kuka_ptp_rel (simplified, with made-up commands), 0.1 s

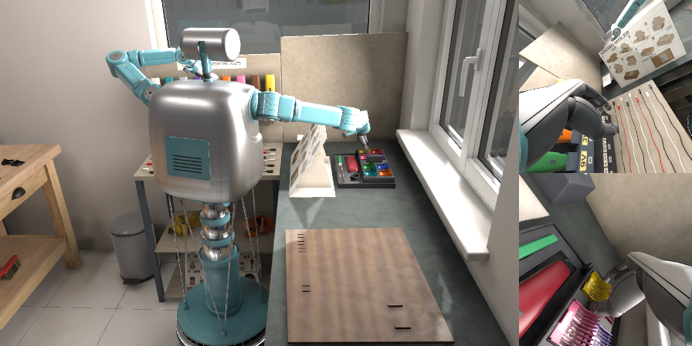R joints 68 60 -78 63 70 -32 -10, 599 -521 66, 9 -31 -95, 96 27 1, 30, tips 15 15 124, 15 76 126, 7 45 63. L joints 141 63 -112 132 109 -55 13, 372 160 353, 0 0 -100, -58 82 0, 30, tips 15 -24 125, 21 -69 125, 4 -69 125. Torso joints 323. Base. Camera -1331 -766 878, 83 35 -44, 36 -93 -5

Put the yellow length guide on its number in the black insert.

R: PTP_REL {A1 -0.01, A2 -0.02, A3 0.00, A4 -0.05, A5 0.04, A6 0.01, A7 -0.05}
R: GRIP(32.8)
L: GRIP(29.9)
